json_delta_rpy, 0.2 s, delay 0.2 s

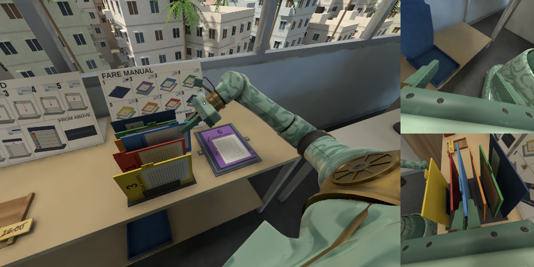R 500 -235 966, 23 78 -58, 96 -28 0, 5. L 361 246 615, 21 -85 -48, -97 -25 2, 110. Base. Head -37 43. Camera 163 -50 1302, 58 -44 -69, -61 -80 0

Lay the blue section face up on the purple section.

{"right": {"position": {"x": -15.4, "y": -52.2, "z": 5.9}, "rotation": {"roll": -0.2, "pitch": 0.0, "yaw": -0.1}, "grip": 0.00}}
